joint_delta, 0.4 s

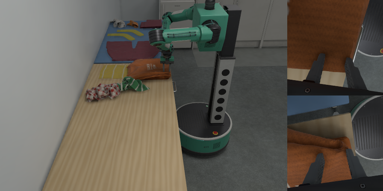R joints 63 47 -94 131 60 -85 -3, 370 -166 862, 0 0 -100, -100 1 0, 41. L joints 95 18 -128 125 -109 58 21, 368 60 860, 1 0 -100, -100 0 -1, 38. Torso joints 688. Base. Camera 492 1949 1896, 3 -82 -57, -100 -2 -3

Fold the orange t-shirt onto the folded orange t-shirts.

R490476495472485509496496 L488518486492480487485500
